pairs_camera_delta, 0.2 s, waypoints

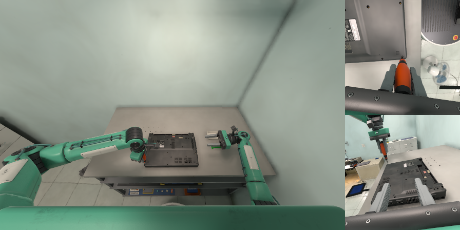R 227 163 733, -99 9 8, -1 -72 69, 50. L -166 242 654, 0 70 72, -24 70 -67, 26. Base. Head 0 46. Camera 759, 0 -69 -72

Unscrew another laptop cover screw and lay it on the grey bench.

R: position x=+0 y=+0 z=+0 | L: position x=+0 y=-1 z=-1 rotation rx=+0.0 ry=-0.5 rz=-0.5 grip=-26 | base forward=+0 left=+0 turn_left=+0.0
